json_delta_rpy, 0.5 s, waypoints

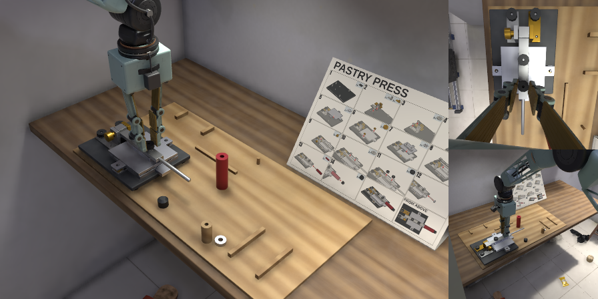R 972 -1 108, 0 0 -100, 99 -15 0, 27. Base. Camera 382 -864 844, 56 57 -60, 71 -70 0

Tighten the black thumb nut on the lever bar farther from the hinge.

{"arm": {"position": {"x": 0.0, "y": 0.0, "z": -0.1}, "rotation": {"roll": 0.0, "pitch": 0.0, "yaw": -46.8}, "grip": 0.00}}
